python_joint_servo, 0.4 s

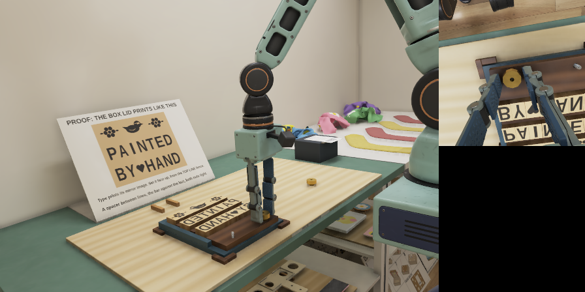R joints 4 20 32 132 -20 32 -142, 345 149 59, 0 0 -100, -10 99 0, 37. Torso joints 295. Base. Camera -134 728 379, 70 -68 -22, -71 -70 -8
arm.servo_j([0.070, 0.351, 0.565, 2.302, -0.347, 0.564, -2.481])
arm.gripper.move(0.037)
torso.move(0.295)
base.move(0.000, 0.000, 0.000)

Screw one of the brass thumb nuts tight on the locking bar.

arm.gripper.move(0.016)
